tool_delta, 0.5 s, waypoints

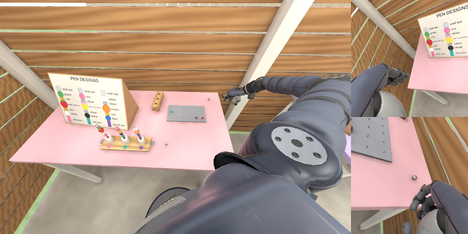R 367 574 578, 1 100 1, -82 0 58, 12, tips 18 28 106, 17 66 107, 7 43 74, -10 40 66, -21 39 59. L -515 175 54, -1 100 1, 56 1 -83, 96, tips 15 12 123, 21 -106 124, 4 -106 125, -13 -107 122, -28 -104 102. Base. Head -34 52. Camera 621, 0 78 62, 100 0 0

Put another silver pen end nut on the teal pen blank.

R499507502501500500501t500500500i500500500m500500500r500500500l501500500 L499492504499500500500 B501500503
